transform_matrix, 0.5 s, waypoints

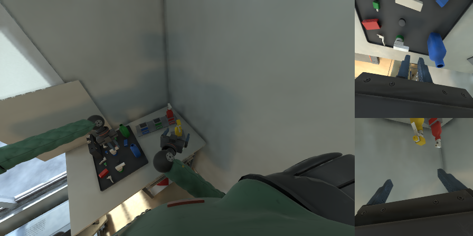R 491 -130 349, 78 -52 -35, 56 83 0, 110. L 612 264 179, -36 -21 -91, 37 -92 7, 20. Base. Camera 135 -18 902, 63 -19 -75, -29 -96 0
right matrix: -0.293 0.559 0.775 0.491 0.200 0.829 -0.523 -0.130 -0.935 0.002 -0.355 0.349; gripper: 0.110
left matrix: 0.857 0.374 -0.355 0.612 0.317 -0.925 -0.210 0.264 -0.407 0.068 -0.911 0.179; gripper: 0.020
base: 0.000 0.000 0.000

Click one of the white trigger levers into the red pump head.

right matrix: -0.293 0.560 0.775 0.491 0.200 0.829 -0.523 -0.130 -0.935 0.002 -0.355 0.348
left matrix: 0.740 0.490 -0.461 0.506 0.407 -0.871 -0.274 0.359 -0.536 0.015 -0.844 0.090
